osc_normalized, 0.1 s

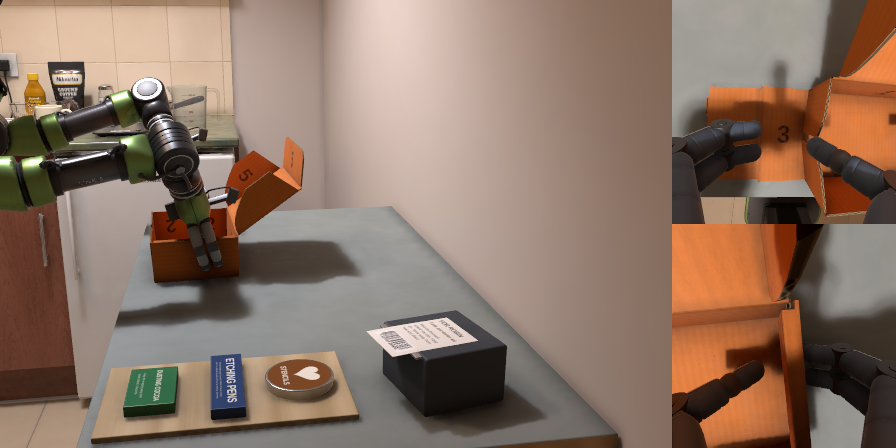R 500 -93 22, 26 -6 -96, 6 -100 8, 33, tips 0 -26 129, 12 25 131, -12 24 130. L 461 180 87, 36 -11 -92, 3 -99 13, 39, tips 0 29 129, 12 -27 130, -12 -27 130. Base. Camera 523 -1341 444, 15 95 -27, 99 -16 0

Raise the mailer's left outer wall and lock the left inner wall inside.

[-0.001, 0.010, -0.002, 0.000, 0.000, 0.000, 0.33, 0.000, -0.012, 0.000, 0.000, 0.009, 0.001, 0.000, 0.009, 0.000, -0.015, 0.083, -0.089, -0.008, 0.082, 0.003, 0.37, 0.000, 0.000, 0.000, 0.000, 0.000, 0.000, 0.000, 0.000, 0.000, 0.000, 0.000, 0.000]
